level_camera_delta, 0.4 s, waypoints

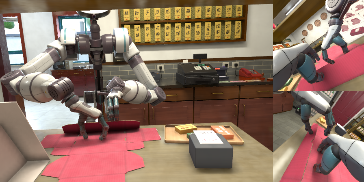R -210 363 849, 1 100 -1, 100 -1 -6, 54, tips 20 24 152, 30 98 154, 6 98 154. L -120 313 908, 7 85 -53, -10 53 84, 55, tips 22 -23 153, 30 -98 155, 6 -98 154. Base. Camera 386, -1 19 98, 100 4 0

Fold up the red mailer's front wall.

R498513501501501498513t505487501i500501501 L503517486500500500501t498501501i500499500m500500500 B500500500
